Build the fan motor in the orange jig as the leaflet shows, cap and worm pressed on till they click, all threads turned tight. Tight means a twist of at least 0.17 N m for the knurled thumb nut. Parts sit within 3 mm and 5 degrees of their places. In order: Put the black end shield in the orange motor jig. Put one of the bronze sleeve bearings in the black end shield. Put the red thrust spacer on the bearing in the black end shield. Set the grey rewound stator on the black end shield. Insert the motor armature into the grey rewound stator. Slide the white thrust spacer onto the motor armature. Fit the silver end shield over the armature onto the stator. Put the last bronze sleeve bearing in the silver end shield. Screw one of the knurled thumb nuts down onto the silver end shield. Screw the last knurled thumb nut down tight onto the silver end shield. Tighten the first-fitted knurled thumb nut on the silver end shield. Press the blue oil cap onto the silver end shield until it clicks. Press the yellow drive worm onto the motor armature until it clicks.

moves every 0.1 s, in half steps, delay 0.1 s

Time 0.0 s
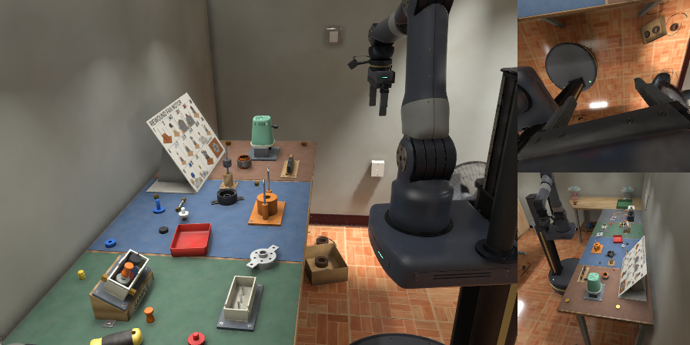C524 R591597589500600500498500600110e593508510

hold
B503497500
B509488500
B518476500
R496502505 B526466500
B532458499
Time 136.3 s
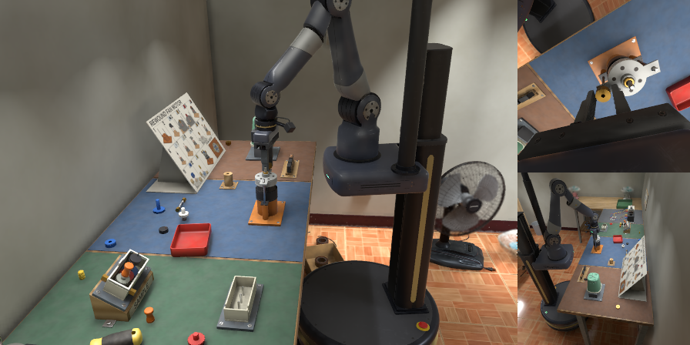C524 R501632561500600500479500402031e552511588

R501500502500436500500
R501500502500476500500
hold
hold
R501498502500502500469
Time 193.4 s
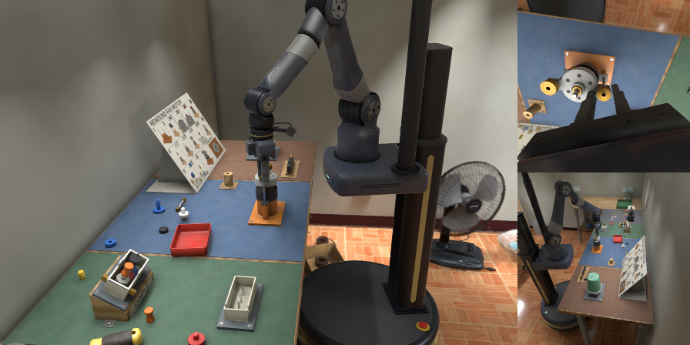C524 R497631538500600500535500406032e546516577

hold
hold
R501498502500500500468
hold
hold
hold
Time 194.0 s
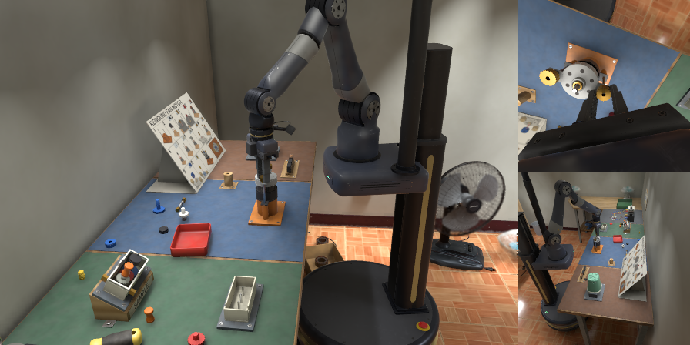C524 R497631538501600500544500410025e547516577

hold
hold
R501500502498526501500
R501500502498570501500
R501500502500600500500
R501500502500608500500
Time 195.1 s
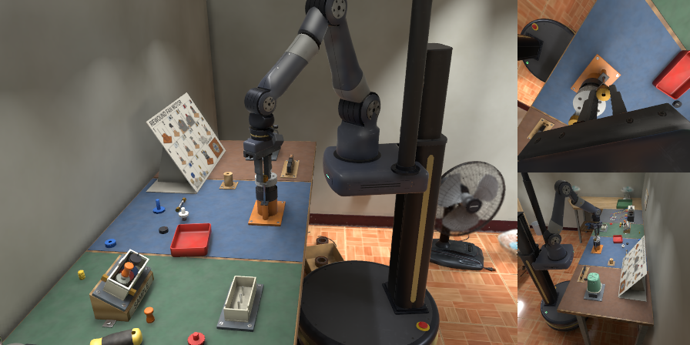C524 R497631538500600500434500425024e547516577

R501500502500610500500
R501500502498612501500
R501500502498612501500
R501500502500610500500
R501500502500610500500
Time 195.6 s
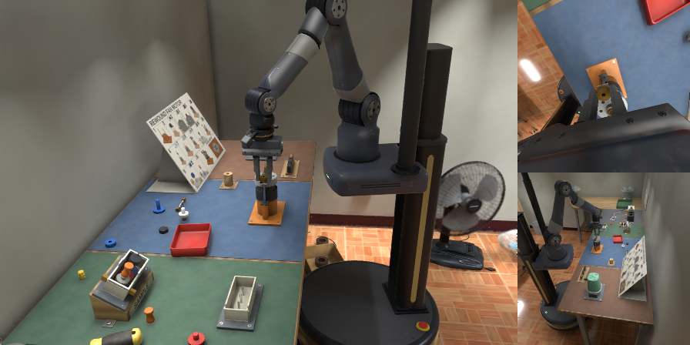C524 R497631538500600500402500520024e547516577

R500500503498612501500
R500500503498610501500
R500500503498610501500
R500500503500610500500
R500500503500610500500
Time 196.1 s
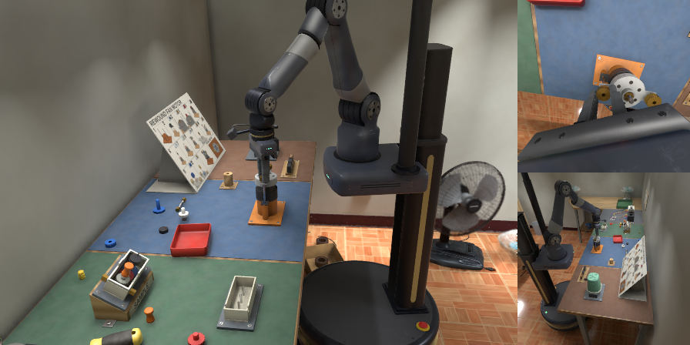C524 R497631538500600500478500598024e547516577

R500500503498610501500
R500500503498612501500
R500500503498612501500
R500500503498610501500
R500500503498610501500
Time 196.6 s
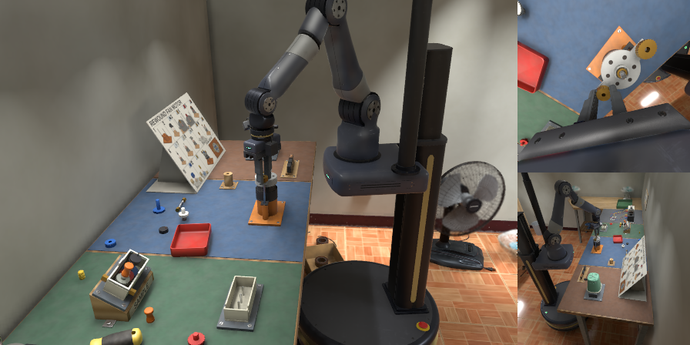C524 R497631538500600500574500567024e547516577

R500500503498610501500
R500500503500610500500
R500500503500612500500
R500500503500610500500
R500500503500584500510
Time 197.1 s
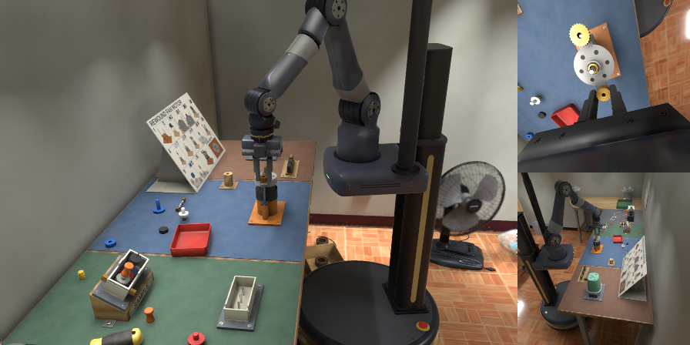C524 R497631538500600500595500470024e546516577

R500500503500542500508
hold
R501498502
R501498502498476501500
R501498502500432500500
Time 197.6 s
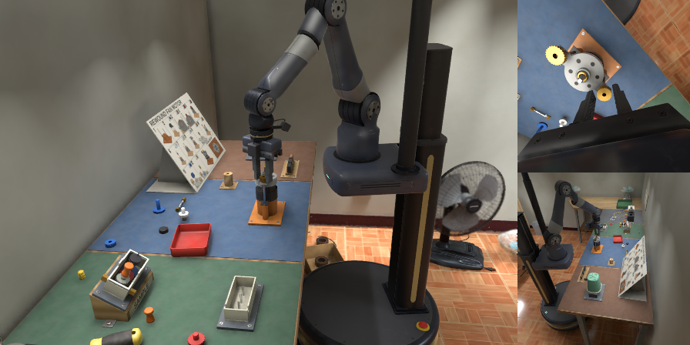C524 R497632538501600500577500436034e546516577

R502498503500402500500
R501498502500390500500
R501498502500392500500
R501500502500390500500
R501500502500390500500
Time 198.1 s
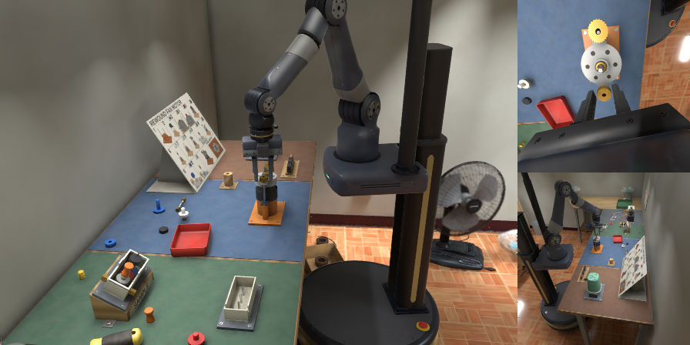C524 R497631538500600500599500515032e547516577

R501498502500392500500
R501498502500392500500
R501498502500392500500
R501500502500390500500
R500500503500392500500
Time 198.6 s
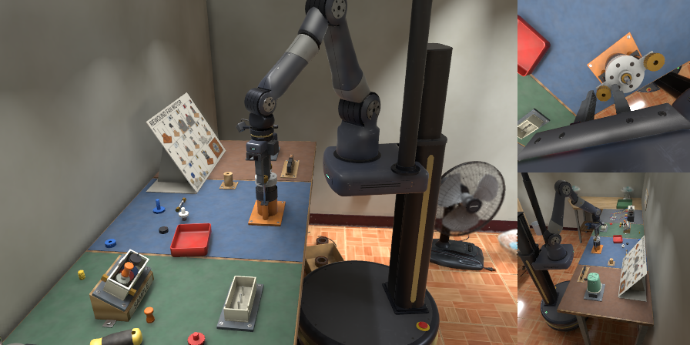C524 R497631538500600500537500593032e547516577

R500500503500390500500
R501498502500390500500
R501498502500392500500
R501498502500392500500
R501498502500392500500
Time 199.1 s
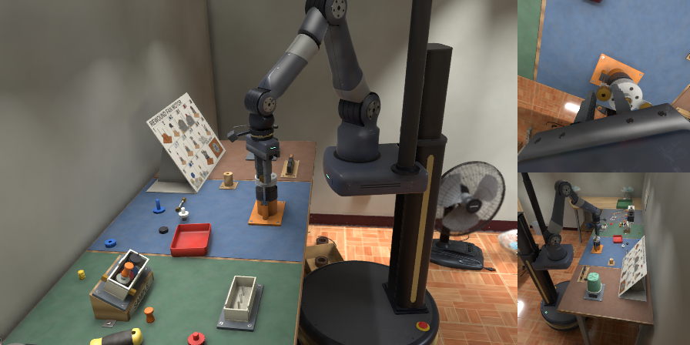C524 R497632538500600500439500579032e547516577

R501498502500390500500
R501500502500392500500
R500500503500392500500
R500498503501392502500
R501498502501390502500
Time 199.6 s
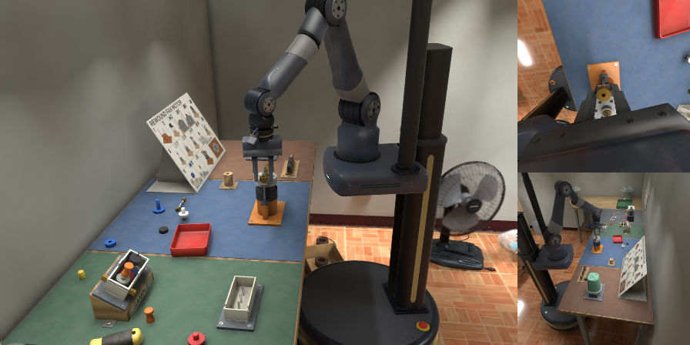C524 R497632538500600500400500498032e546516577

R503498500500390500500
R501500502500390500500
R500500503500392500500
R501500502500390500500
R501498502500390500500
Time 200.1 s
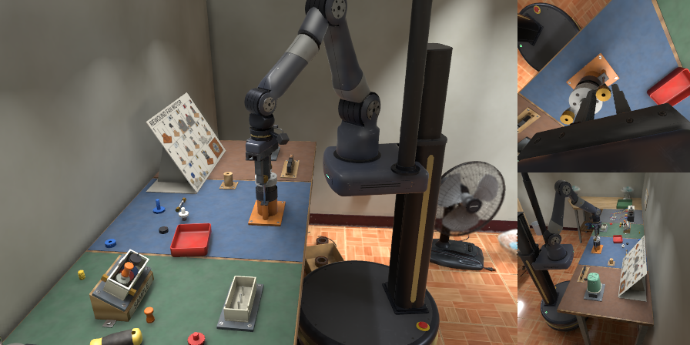C524 R497632538500600500459500409032e546516577

R501498502500390500500
R500498503500416500500
R501498502500462500500
R502498503500490500500
hold
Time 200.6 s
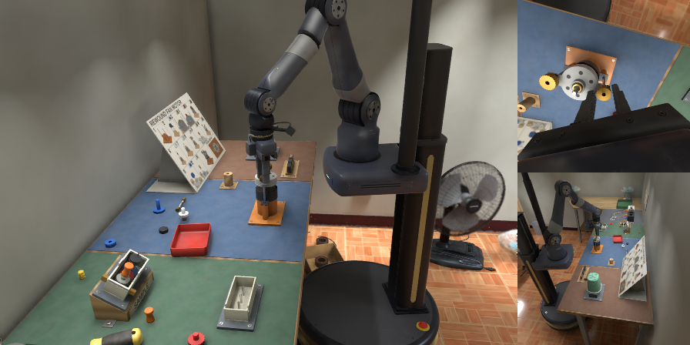C524 R497631538500600500537500407032e546516577

hold
hold
R501500502500500500468
hold
hold
hold
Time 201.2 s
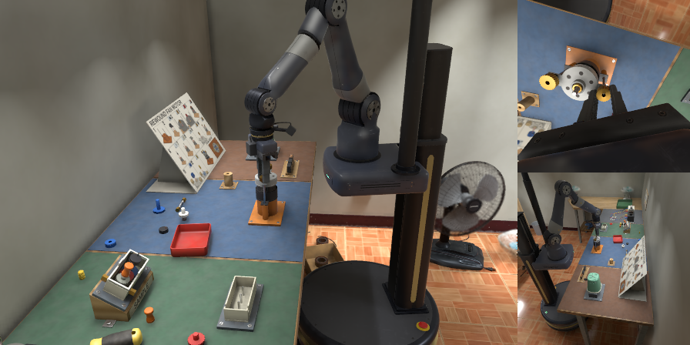C524 R497632538500600500538500407025e547516577

R500498503500508500500
R500498503498544501500
R500498503498582501500
R500498503500602500500
R500498503500600500500
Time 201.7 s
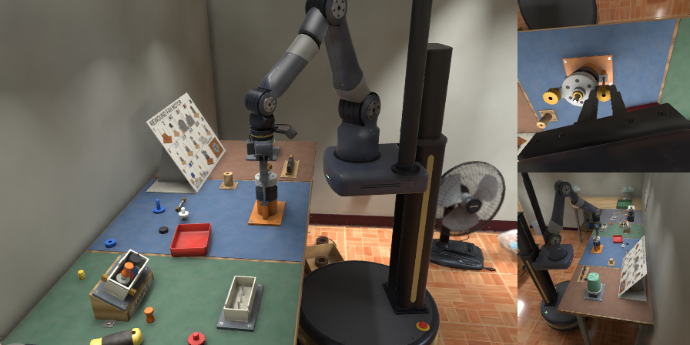C524 R497632538500600500507500400024e547516577

R500498503500574500500
R500498503500550500500
R500498503500538500500
R500498503500536500500
R500498503500534500500
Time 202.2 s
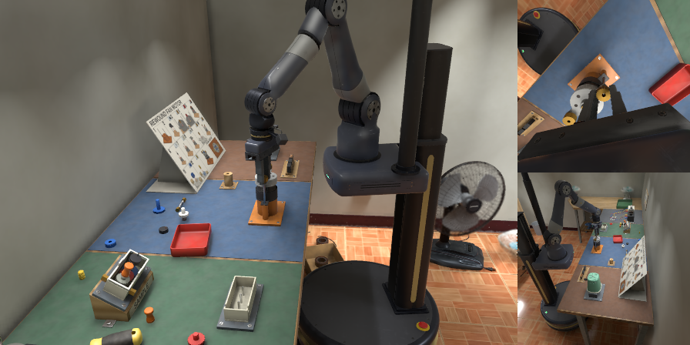C524 R497632538500600500443500418024e546516577

R500498503500538500500
R500498503500564500500
R500498503500584500500
R500498503500572500500
R500498503500550500500
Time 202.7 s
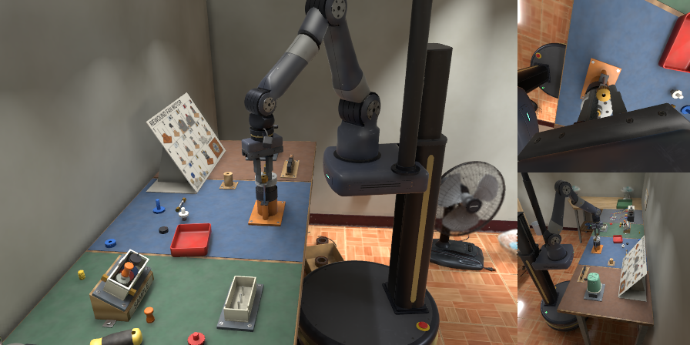C524 R497632538500600500408500461024e546516577

R500498503500538500500
R500498503500534500500
R500498503500534500500
R500498503500540500500
R500498503500564500500
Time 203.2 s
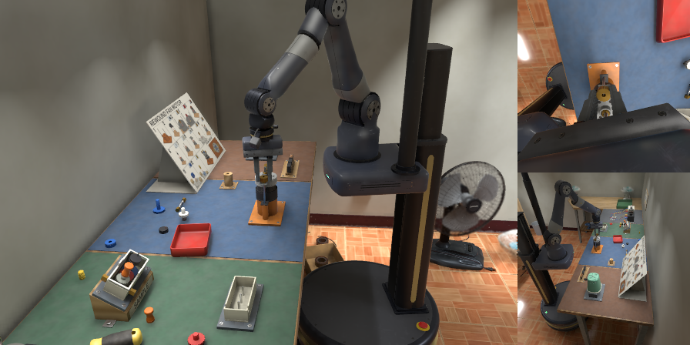C524 R497632538500600500400500496024e546516577

R500498503498584501500
R500498503498572501500
R500498503500550500500
R500498503500536500500
R500498503500534500500
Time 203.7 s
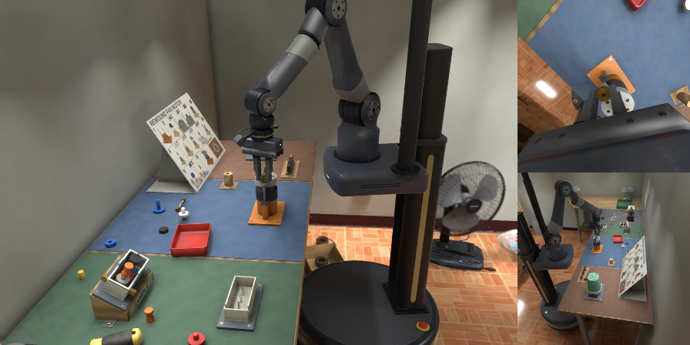C524 R497632538500600500414500552024e546516577

R500498503500534500500
R500498503500534500500
R500498503500526500500
R500498503500520500500
R500498503500518500500
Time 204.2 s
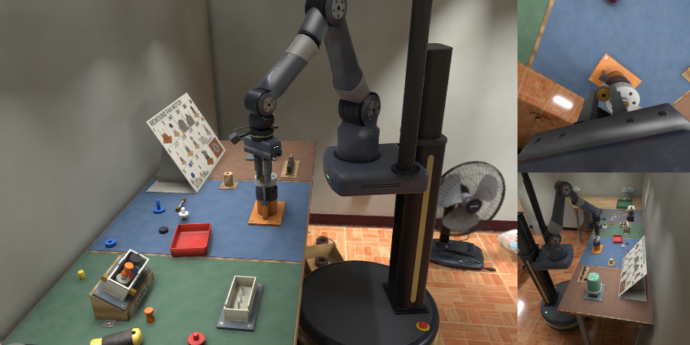C524 R497632538500600500433500574024e546516577

R500498503500516500500
R500498503500516500500
R500498503500516500500
R500498503500516500500
R500498503500516500500
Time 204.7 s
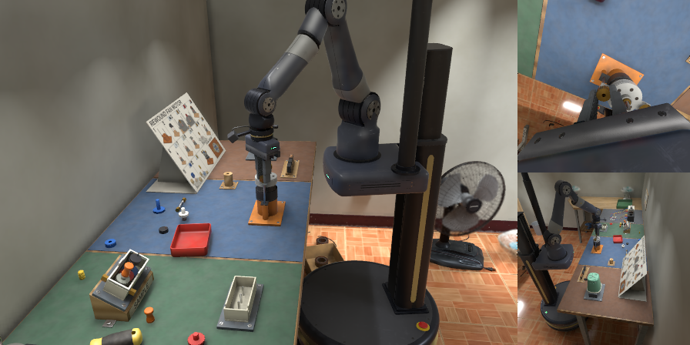C524 R497632538500600500445500584024e546516577

R501498502500516500500
R501498502500516500500
R500498503500516500500
R500498503500516500500
R500498503501518502500
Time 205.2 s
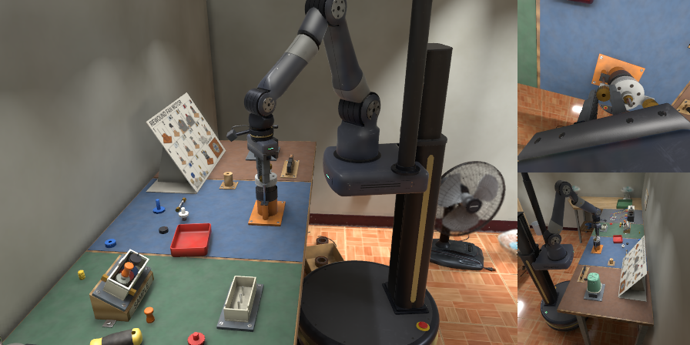C524 R497632538501600500459500591024e546516577

R501498502500494500500
hold
hold
hold
hold
R501498502500526500500
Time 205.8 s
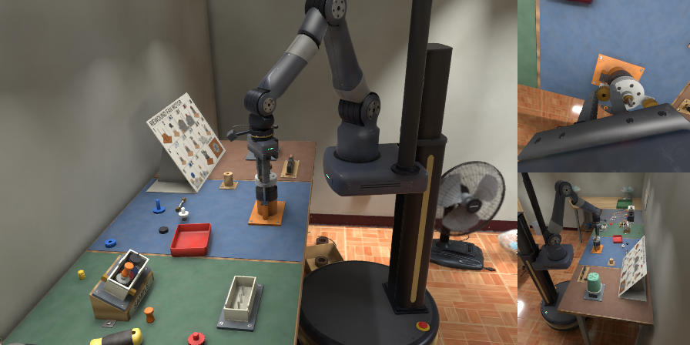C524 R497632538500600500458500591024e546516577

R501498502500550500500
R501498502500536500500
R501498502500512500500
hold
hold
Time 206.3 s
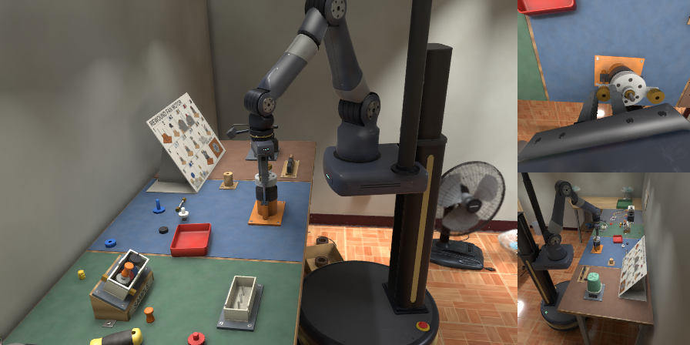C524 R497632538501600500480500598024e546516577

R501498502500532500500
R501498502500558500500
R501498502498544501500
hold
hold
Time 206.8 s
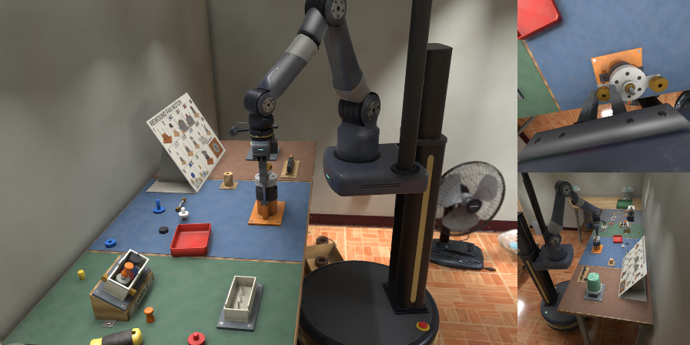C524 R497632538500600500508500600024e546516577

hold
R501498502500532500500
R501498502500558500500
R501498502500542500500
R501498502500516500500
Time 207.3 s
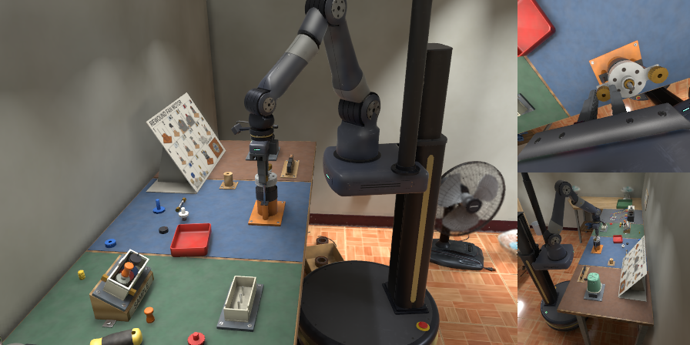C524 R497632538500600500529500596024e546516577

hold
hold
R501498502500532500500
R501498502500558500500
R501498502500544500500
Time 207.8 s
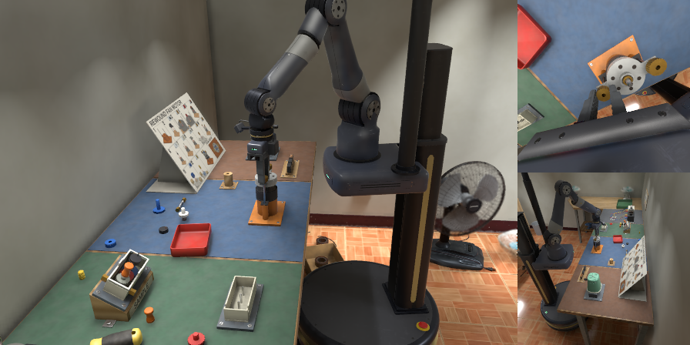C524 R497632538500600500543499590024e546516577

hold
hold
hold
R501500502500532500500
R501500502500558500500
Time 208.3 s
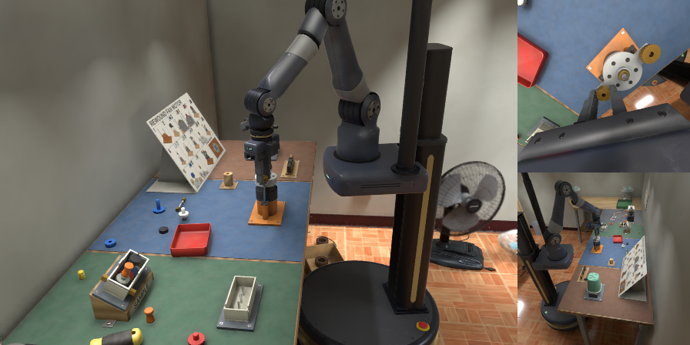C524 R497632538501600500560499580024e546516577

R501498502500544500500
hold
hold
hold
R500498503498502501511
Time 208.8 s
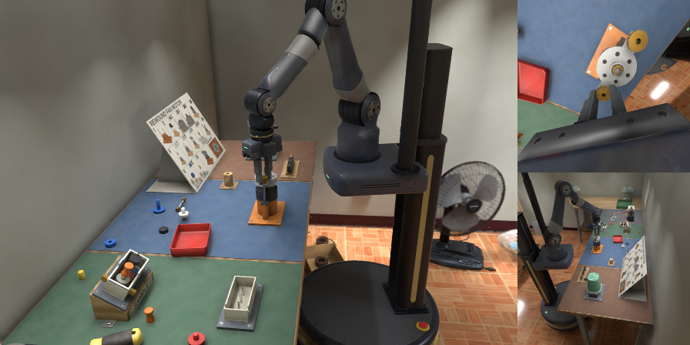C524 R497632538501600500580499561023e546516577

hold
R501500502500500500500
R501500502
hold
hold
R502480503
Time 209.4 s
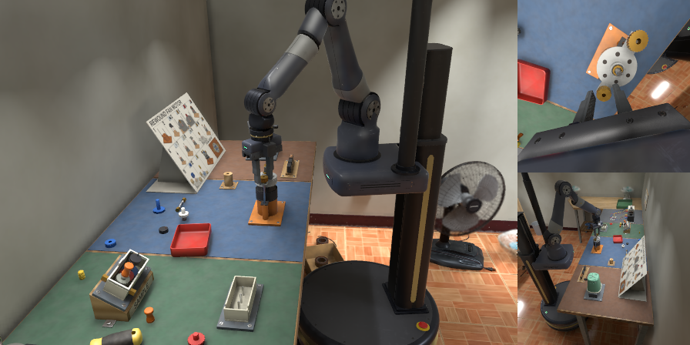C524 R497632538501600500580499560034e546516577

R502462506500498500503
R501458509500482500500
R502464513500462500500
R503466518500446500500
R503470522500436500500
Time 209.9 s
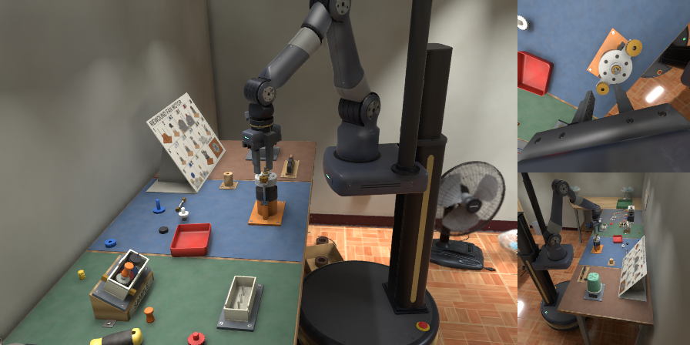C524 R497625539500600500574500568037e550513581

R505476528500432500500
R506482533500430500500
R505488535500430500500
R507492537500430500500
R507494537500430500500
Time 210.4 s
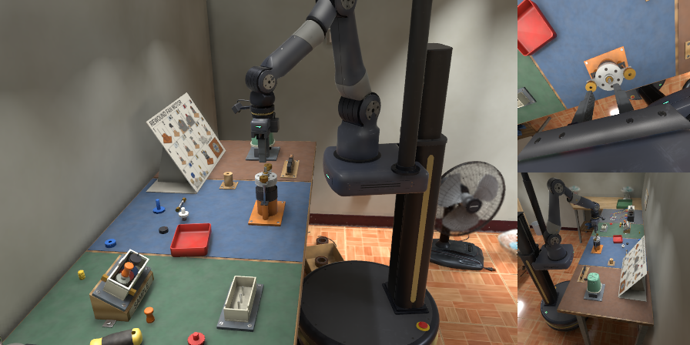C524 R498618547500600500514500599037e555510586

R505496538500430500500
R507500537500430500500
R505504535500432500500
R505510535500434500500
R505516531501438502500
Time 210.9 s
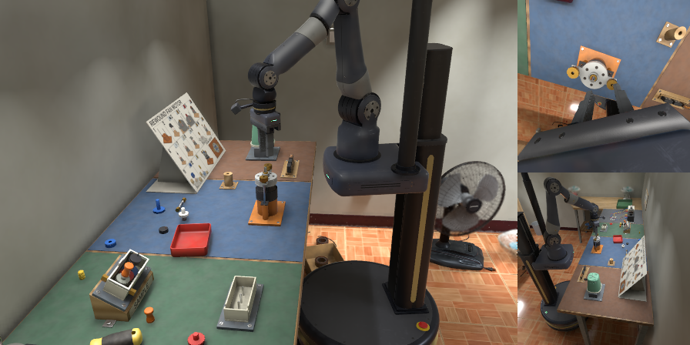C524 R500617556500600499456501590037e559509591

R504520519501458502500
R502520510500482500500
R501512504
R501504502
hold
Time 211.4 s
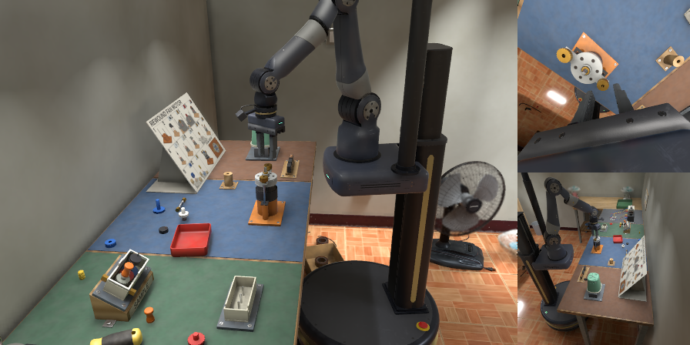C524 R501622561500600499426501567037e558509592

hold
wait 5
R501508502
R503518500
R503524500
R503522500
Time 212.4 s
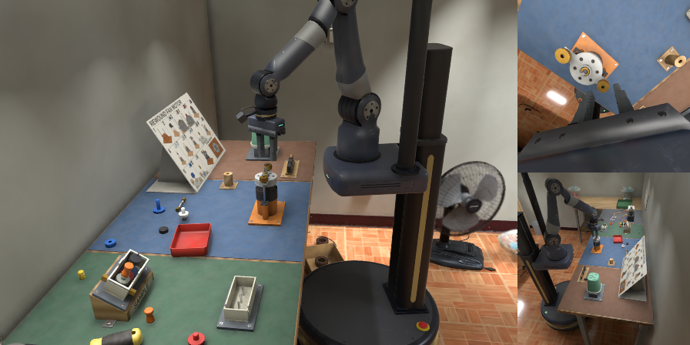C524 R501624561500600499426500567037e557509591

R500520500
R500520500
R500520500
R501518502
hold
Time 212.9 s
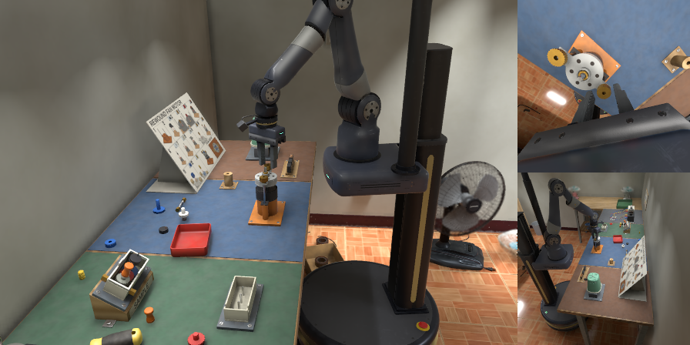C524 R501630561500600500426500567037e553511589

R501502502
R501500502500498500463
hold
R501498502500500500500
hold
